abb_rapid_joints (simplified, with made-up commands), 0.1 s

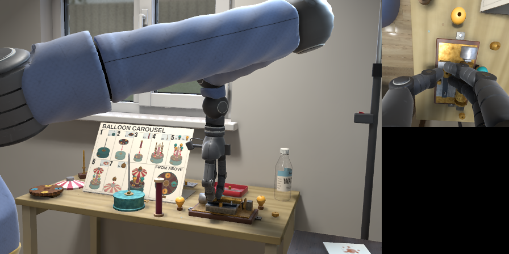R joints 113 46 -120 105 -73 12 140, 756 -317 71, 1 1 -100, 99 12 1, 3, tips 0 -15 175, 15 6 174, -15 15 178. Torso joints 454. Camera -419 -803 446, 89 43 -14, 43 -90 2
MoveAbsJ [113.1,45.8,-119.8,105.0,-72.9,11.9,140.1], v10, fine, tool0;
g_MoveTo 2.7;
Set_thumb [0.0,-14.8,175.4];
Set_index [15.2,5.6,174.2];
Set_middle [-15.2,15.1,177.6];
Set_torso [454.5];

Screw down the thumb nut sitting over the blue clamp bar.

MoveAbsJ [112.2,46.1,-118.7,104.9,-73.6,11.2,154.2], v50, fine, tool0;
g_MoveTo 0.9;
Set_thumb [0.0,-11.9,174.4];
Set_index [15.2,11.4,177.0];
Set_middle [-15.2,11.2,176.6];
